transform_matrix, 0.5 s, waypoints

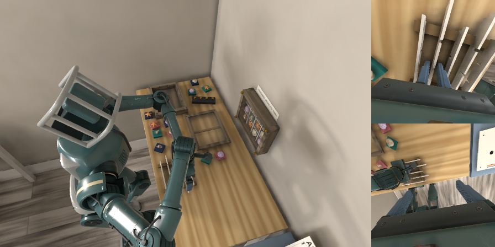R 358 -213 321, 0 0 -100, 0 -100 0, 110. L 394 -54 24, 0 -1 -100, -100 3 0, 19. Base. Camera 242 -619 1180, 17 60 -78, 96 -28 0
right matrix: 1.000 0.000 0.000 0.358 0.000 -1.000 0.000 -0.213 0.000 0.000 -1.000 0.321; gripper: 0.110
left matrix: -0.030 -1.000 -0.003 0.394 -1.000 0.030 -0.007 -0.054 0.007 0.003 -1.000 0.024; gripper: 0.019
base: 0.000 0.000 0.000

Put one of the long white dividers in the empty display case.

left gripper: 0.000
